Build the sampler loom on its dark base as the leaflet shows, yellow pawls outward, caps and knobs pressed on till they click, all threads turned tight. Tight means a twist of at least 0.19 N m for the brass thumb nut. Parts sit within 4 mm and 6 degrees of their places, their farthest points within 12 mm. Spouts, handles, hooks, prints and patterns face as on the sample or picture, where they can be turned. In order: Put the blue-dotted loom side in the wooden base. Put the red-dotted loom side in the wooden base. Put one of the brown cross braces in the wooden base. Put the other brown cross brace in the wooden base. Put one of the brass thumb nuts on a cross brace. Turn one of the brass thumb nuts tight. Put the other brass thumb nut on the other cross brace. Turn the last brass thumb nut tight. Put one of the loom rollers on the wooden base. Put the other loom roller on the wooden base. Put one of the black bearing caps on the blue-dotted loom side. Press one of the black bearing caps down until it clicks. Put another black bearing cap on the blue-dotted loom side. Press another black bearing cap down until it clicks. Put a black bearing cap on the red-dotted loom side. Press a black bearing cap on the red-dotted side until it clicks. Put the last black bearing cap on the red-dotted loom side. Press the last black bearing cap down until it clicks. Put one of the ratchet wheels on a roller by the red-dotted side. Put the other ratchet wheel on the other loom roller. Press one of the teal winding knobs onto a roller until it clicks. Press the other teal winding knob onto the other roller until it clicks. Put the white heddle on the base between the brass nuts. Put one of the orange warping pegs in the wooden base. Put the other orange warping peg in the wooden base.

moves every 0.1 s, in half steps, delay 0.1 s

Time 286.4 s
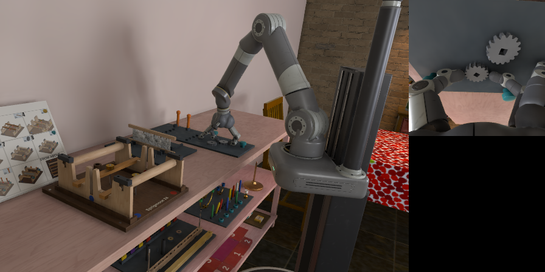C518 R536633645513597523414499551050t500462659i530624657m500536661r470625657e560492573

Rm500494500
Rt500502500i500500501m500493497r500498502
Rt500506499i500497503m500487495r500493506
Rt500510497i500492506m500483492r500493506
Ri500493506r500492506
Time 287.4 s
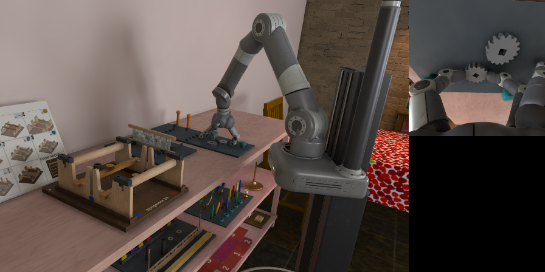C518 R536633645512597523414498551041t500465658i530623658m500529660r470610668e560492573

R496462494494500498500r500492505
R479438481488500503500t500511496i500492506m500485494r500492504
R459424465481500509500t500509496i500492505m500487495r500495502
R446430450473500514500t500510496i500492505m500485494r500497501
R436442442469500518500t500512495i500492505m500483493r500496501
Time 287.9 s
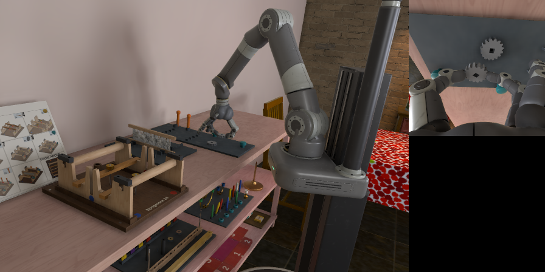C518 R531621641508599515414500551041t500465658i530612666m500529660r470598675e566488569

R428452439469500518500i500492505m500482493r500497501
R425458435469500518500i500492505
R425464433469500518500i500491504e509502513
R423468433467502520500i500492504
R423472433467502520500
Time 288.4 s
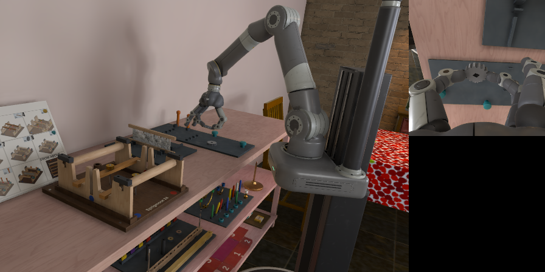C518 R512608623492599487414500551040t500466658i530600674m500529660r470595676e571486568

R423476431467500520500
R423480427467500520500
R423482429467500520500
R421484429467502520500
R421488429469502518500
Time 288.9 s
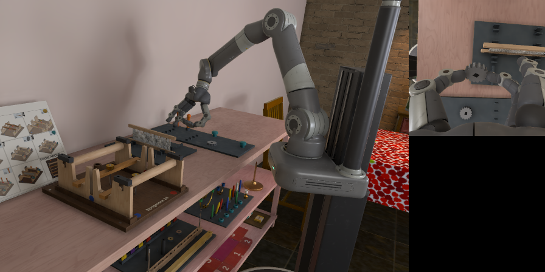C518 R490601603475588459414499551040t500466658i530595676m500529660r470595676e569489574

R423492429469500518500
R423494427467500520500
R423498427467502520500
R423502427469502520500
R423508425469502520500
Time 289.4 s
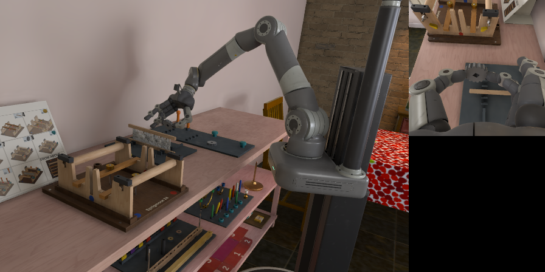C518 R468599582462566436414500551040t500466658i530595676m500529660r470595676e563497582

R423512425469502520500
R425520425469502518500
R427528427471502518500
R437540434475502516500
R450546443481502513500
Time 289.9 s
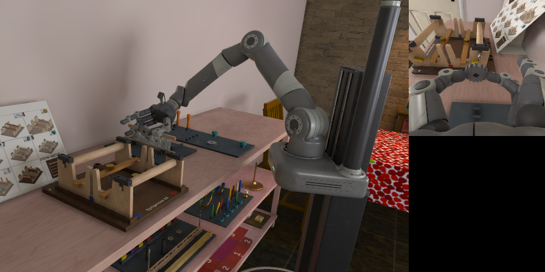C518 R446602561452539421414500552040t500466658i530595676m500529660r470595676e552512592

R467538460487502509500
R482524473492502505500
R493510488
R498504496t500509497i500499500m500488496r500499501
Rt500506498m500492498
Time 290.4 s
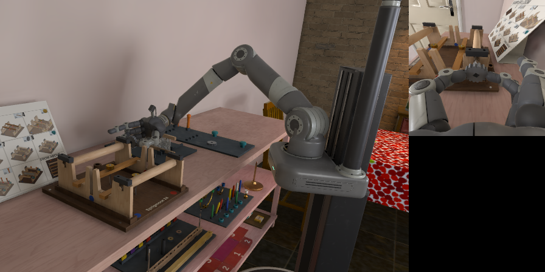C518 R438610551450526418415500552040t500466658i530595676m500529660r470595676e545525597

hold
hold
hold
hold
R500498498
R497498492500498498500
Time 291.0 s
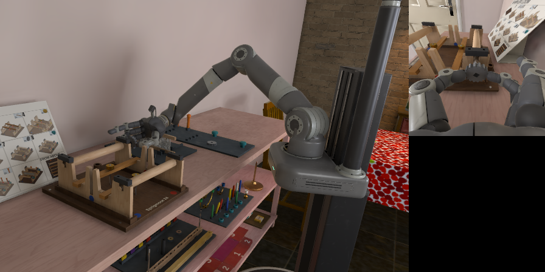C518 R438610551449526418415500552041t500466658i530594676m500530661r470594677e545525597

R495498490498498498500
R493500490498498498500
R493500490
R495500490
R495498490
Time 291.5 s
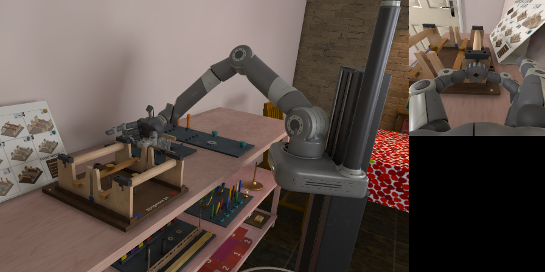C518 R437610549451526417414501551041t500466658i530594676m500530661r470594677e543526596

R495498490
R493500490
R493500490
R495500490
R495500490
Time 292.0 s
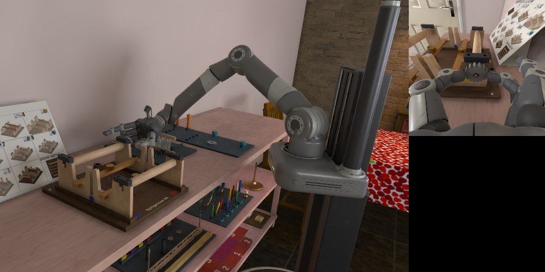C518 R435610546451526417414501551041t500466658i530594676m500530661r470594677e542526595

R495500490
R493500490
R495498492
R498498496
R500500498
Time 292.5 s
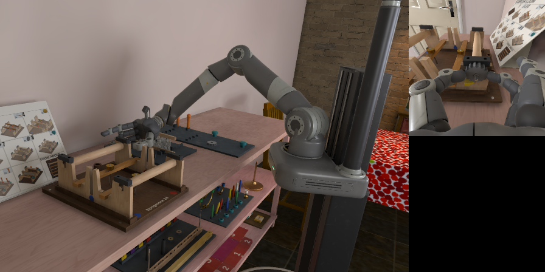C518 R434610544451526417414501551041t500466658i530594676m500530661r470594677e541526594

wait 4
Rt500504499m500494498r500501500
Rt500501500m500498500r500501500
R500500500t500499500m500501500r500499500
Rt500497500m500502500r500499500
R500500500t500496501m500503500
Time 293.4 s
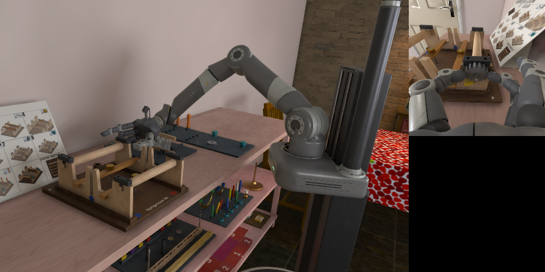C518 R434610544451526417414501551044t500464658i530594676m500532661r470593677e541526594

Rt500496502i500504498m500505502r500504498
Ri500517491r500516491
Rt500500501i500520489m500502501r500520489
Ri500517490r500516490
Ri500513491r500514490
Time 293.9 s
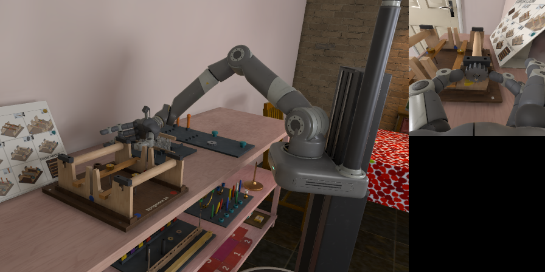C518 R434610544451526417414501551052t500461660i530610668m500536663r470610668e541526594

Ri500511491r500512491
Ri500508493
Ri500505496r500505496
hold
R502498504
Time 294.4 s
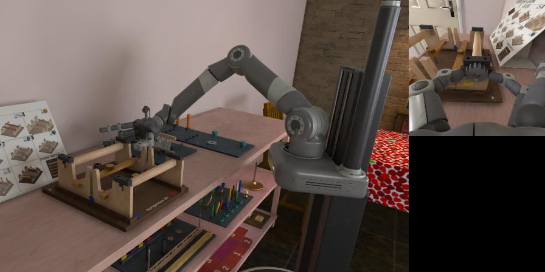C518 R434610544451526417414501551051t500462660i530624657m500536663r470624658e541526594

R511496517
R518486529502500496500
R520460531503504486500
R522436529502508476500
R533424538506512470500
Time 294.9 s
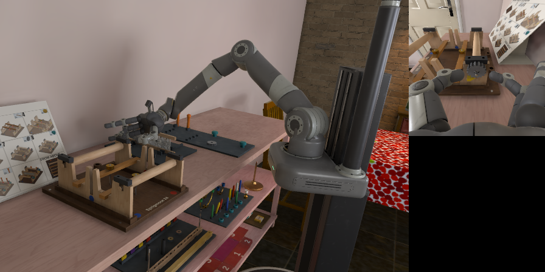C518 R438604550451531418416507553051t500462660i530624657m500536663r470624657e544520593

R544428551507516463500
R554440560507518461500
R561458566507520459500
R565474572507522459500
R567484574507524461500
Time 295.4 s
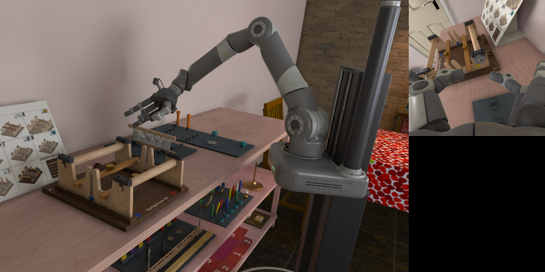C518 R452588566452553430434531568051t500462660i530624657m500536663r470624657e556497578

R569494573507526463500
R569504573509526463500
R567512572509528463500
R567518572510530465500
R569522571512532467500
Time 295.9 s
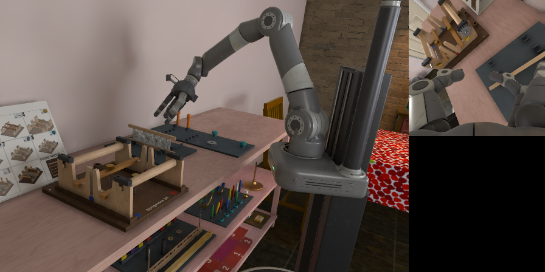C518 R471589586458574447468543585051t500462660i530624657m500536663r470624657e565488568

R569526569512532469500
R567530568512534471500
R565534570514534471500
R565536568514536473500
R565540566514538475500
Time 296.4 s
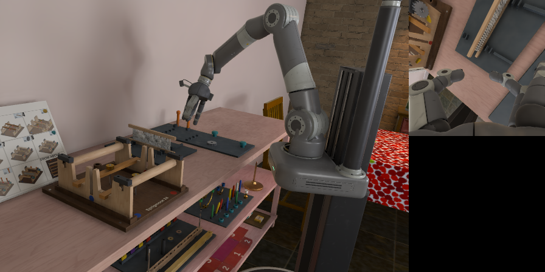C518 R490597606466589469510536593051t500462660i530624657m500536663r470624657e568484563

R565542566516538477500
R563546564517538479500
R560548562517540481500e496502500
R560552560519538483500e492504503
R558556560519538485500e484508505
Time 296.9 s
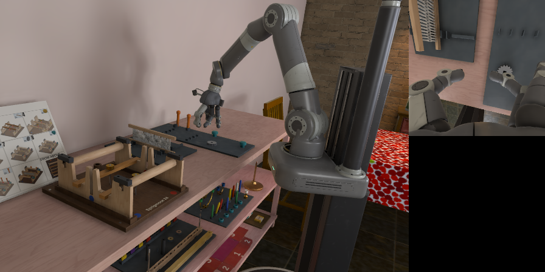C518 R508609625478597493550518585051t500462660i530624657m500536663r470624657e568484562

R554560554519536487500
R545562545517530489500
R532558532514522493500
R517546517508514495500
R506530506504508498500
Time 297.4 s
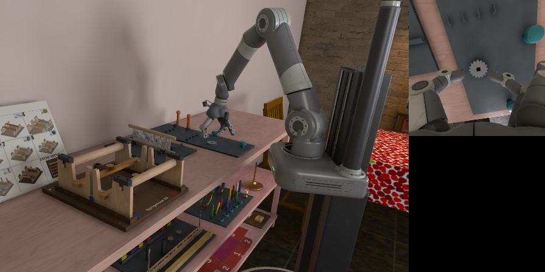C518 R521625637488599511573502568051t500462660i530624657m500536663r470624657e562488565

R502514502
hold
hold
hold
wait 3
R498516498
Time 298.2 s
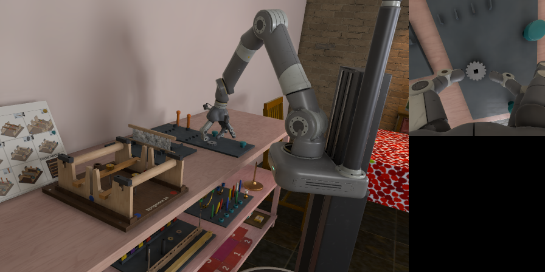C518 R521627638488599512574500567051t500462660i530624657m500536663r470624657e560489566

R498530498
R500532500
R500524500
R500514498
hold
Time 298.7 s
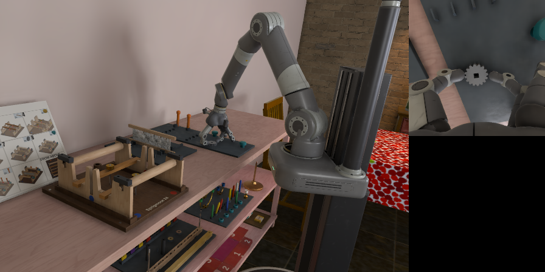C518 R521633638488599513574500567051t500462660i530624657m500536662r470624657e557492569

hold
R502508498500500500500t500504499m500495499
Rt500510499m500494499
hold
Rt500502499
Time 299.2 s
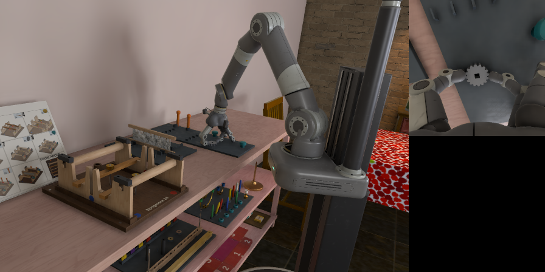C518 R521633638488598513574500567044t500467659i530624657m500534661r470625657e557492569

Rt500497500m500496499r500499501
Rt500501499i500495504m500489496r500496504
Rt500507498i500493506m500483494r500493506
R500504498t500508498i500493506m500484494r500491508
Rt500512496i500492506m500482494r500489509
Ri500492506r500489509
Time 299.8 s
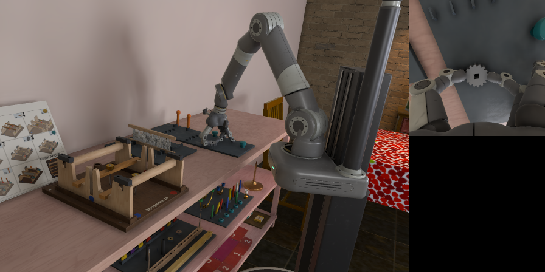C518 R521634638489598513574499567041t500466658i530619662m500530659r470622659e557492569

Rt500513495i500492506r500490508
Ri500492505r500490508
Rt500512495i500492505r500489509
R496502496
R495486492496500504500i500493504r500489508
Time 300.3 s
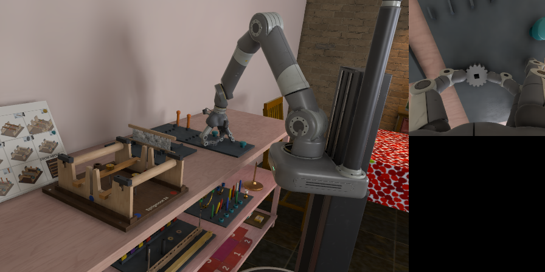C518 R521634638490599514574498567041t500467658i530608670m500531660r470620661e556492569

R493468486492502507500
R492452465485510511500
R488444443477516514500i500496502r500492505
R485448423469520516500r500492505
R482458413463524517500
